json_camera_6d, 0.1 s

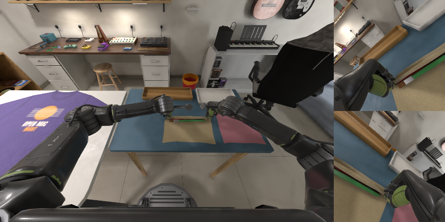R 244 30 657, 0 66 75, 4 -75 66, 0, tips 16 35 123, 21 47 125, 3 43 124, -12 47 122, -28 49 109. L 11 27 661, 0 66 75, -3 75 -66, 0, tips 16 -35 123, 22 -48 125, 4 -43 123, -12 -47 121, -28 -49 109. Base. Head 0 49. Camera 1333, 0 -66 -75
{"right": {"position": [0.244, 0.030, 0.657], "rotation": [-0.999, -0.030, 0.028, 0.041, -0.752, 0.658], "gripper": 0.000, "thumb": [0.016, 0.035, 0.123], "index": [0.021, 0.047, 0.125], "middle": [0.003, 0.043, 0.124], "ring": [-0.012, 0.047, 0.122], "little": [-0.028, 0.049, 0.109]}, "left": {"position": [0.011, 0.027, 0.661], "rotation": [1.000, 0.020, -0.016, -0.025, 0.754, -0.656], "gripper": 0.000, "thumb": [0.016, -0.035, 0.123], "index": [0.022, -0.048, 0.125], "middle": [0.004, -0.043, 0.123], "ring": [-0.012, -0.047, 0.121], "little": [-0.028, -0.049, 0.109]}, "base": [0.000, 0.000, 0.000], "head": [0.002, 0.850]}

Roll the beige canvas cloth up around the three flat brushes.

{"right": {"position": [0.246, 0.031, 0.657], "rotation": [-0.999, -0.029, 0.029, 0.041, -0.750, 0.661], "gripper": 0.000, "thumb": [0.020, 0.066, 0.108], "index": [0.019, 0.029, 0.116], "middle": [0.005, 0.037, 0.120], "ring": [-0.012, 0.047, 0.122], "little": [-0.028, 0.049, 0.109]}, "left": {"position": [0.010, 0.028, 0.662], "rotation": [1.000, 0.022, -0.016, -0.027, 0.755, -0.655], "gripper": 0.000, "thumb": [0.019, -0.066, 0.108], "index": [0.018, -0.029, 0.115], "middle": [0.005, -0.037, 0.120], "ring": [-0.012, -0.048, 0.121], "little": [-0.027, -0.049, 0.109]}, "base": [0.000, 0.000, 0.000], "head": [0.001, 0.850]}
